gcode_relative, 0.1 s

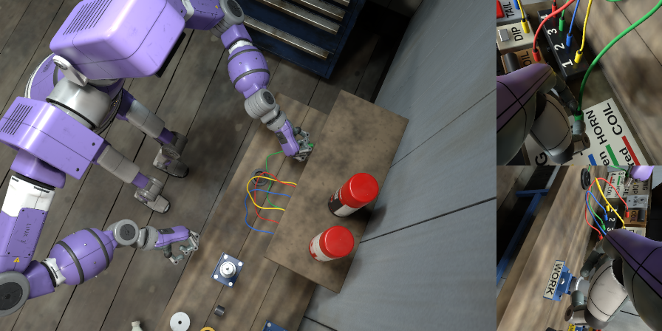R 387 -268 98, 65 -36 -67, 41 91 -8, 13, tips 18 27 107, 17 67 108, 6 44 74, -10 40 66. L 572 189 111, 75 46 -48, -43 89 16, 1, tips 17 -35 106, 19 -57 108, 6 -45 62, -10 -43 56. Base. Camera 538 -286 1320, -9 26 -96, 90 43 3

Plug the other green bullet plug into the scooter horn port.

T1 G91 G1 X0.0 Y0.0 Z0.0 A0.0 B0.0 C0.0 S13.1
T2 G91 G1 X1.3 Y-9.2 Z6.5 A1.0 B0.2 C-3.7 S0.3
T2 M100 (thumb) 1.0 -2.1 -0.9
T2 M100 (index) 0.9 2.0 -1.9
